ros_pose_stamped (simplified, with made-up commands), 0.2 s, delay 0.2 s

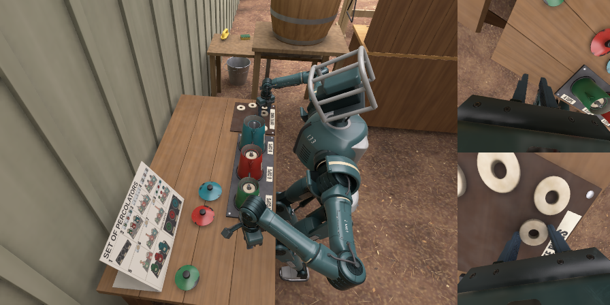R 290 -565 15, 0 0 -100, -83 -56 0, 55. L 331 429 223, 1 0 -100, 36 -93 0, 24. Base. Camera 347 860 1103, 8 -69 -72, -99 -12 0
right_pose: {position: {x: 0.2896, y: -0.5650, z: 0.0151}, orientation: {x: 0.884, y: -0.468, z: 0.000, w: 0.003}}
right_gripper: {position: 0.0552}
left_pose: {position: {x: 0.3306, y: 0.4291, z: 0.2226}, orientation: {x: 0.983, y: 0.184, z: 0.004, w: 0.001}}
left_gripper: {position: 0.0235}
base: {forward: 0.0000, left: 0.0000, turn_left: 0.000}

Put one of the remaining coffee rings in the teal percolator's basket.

right_pose: {position: {x: 0.2909, y: -0.5572, z: 0.0483}, orientation: {x: 0.884, y: -0.468, z: 0.000, w: 0.003}}
right_gripper: {position: 0.0503}
left_gripper: {position: 0.0241}
base: {forward: 0.0000, left: -0.0001, turn_left: 0.000}
